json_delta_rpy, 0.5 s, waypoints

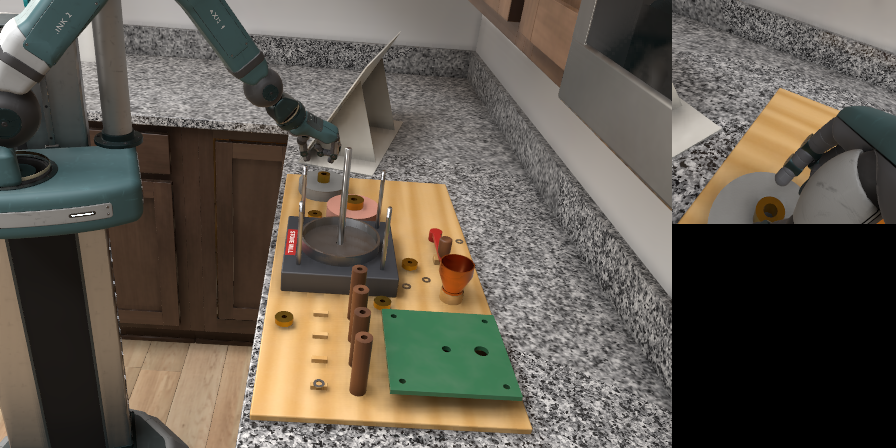R -75 586 1008, -41 15 -90, 34 94 0, 22, tips 16 21 125, 15 72 126, 6 43 74. Base. Camera 1136 175 1556, -82 31 -49, 32 95 8

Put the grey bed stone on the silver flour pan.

{"arm": {"position": {"x": 6.2, "y": 12.8, "z": -40.7}, "rotation": {"roll": 0.1, "pitch": 0.2, "yaw": -0.8}, "thumb": {"thumb_x": 0.1, "thumb_y": -0.2, "thumb_z": 0.0}, "index": {"index_x": -0.1, "index_y": 0.2, "index_z": 0.0}, "middle": {"middle_x": 0.0, "middle_y": 0.0, "middle_z": 0.1}}}
